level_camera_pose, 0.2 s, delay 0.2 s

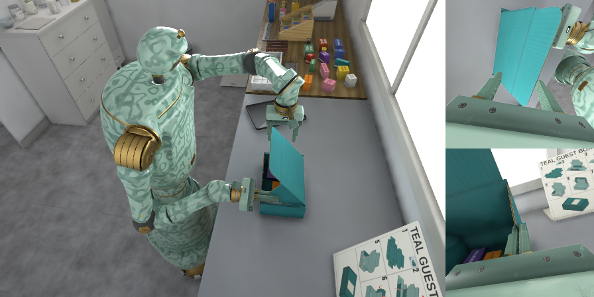R 126 819 547, 99 1 -17, -17 4 -98, 2. L 154 655 678, 0 100 1, -99 0 13, 70. Base. Camera 927, -5 72 70, 100 7 0
R532705387599501483483504402002 L539664419500600501401500513070 B500500500

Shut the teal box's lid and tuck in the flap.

R532705387599500483483505402000 L538664418500600500401500512070
